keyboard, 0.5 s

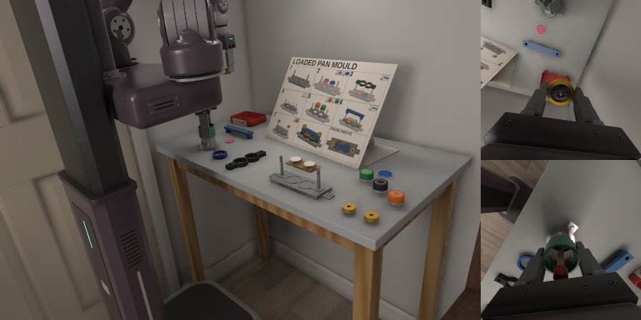R -158 386 1175, 0 100 1, 1 -1 100, 58. L -81 209 1373, 1 100 0, -74 0 67, 49. Base. Camera 449, -4 40 92, 99 10 0

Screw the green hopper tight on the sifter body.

R> e58 x11 L> x4
